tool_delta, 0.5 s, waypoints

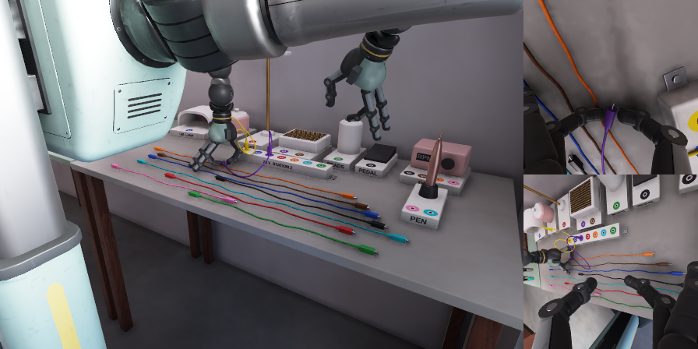R 182 158 759, -22 83 51, 74 48 -46, 39, tips 0 -29 145, 23 103 129, 0 28 147, -23 102 129. L -127 399 1030, -1 100 -1, 89 1 45, 15, tips 0 18 129, 23 -103 129, 0 -14 129, -23 -103 129. Base. Camera 1180, 0 39 92, 100 1 0

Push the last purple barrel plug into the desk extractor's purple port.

R500500500500500500499t500501500i500500500m500500500r500499500 L500499504500500500493t500494498i500502502m500504499r500502502 B500500500
